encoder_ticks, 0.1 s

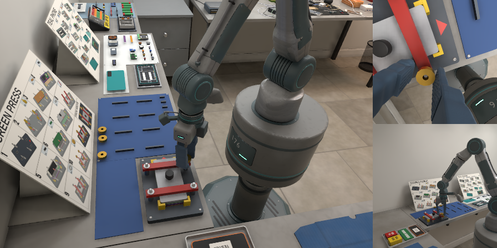R joints -9 20 126 0 36 -118, 434 61 59, -4 -1 -100, -80 -60 4, 33. Torso joints 106. Base. Camera 754 540 657, -41 -65 -64, -87 49 6
1948,2273,3486,2044,2459,708,33,106,0,0,2048

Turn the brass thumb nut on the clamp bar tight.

1944,2272,3488,2033,2453,704,17,106,0,0,2048
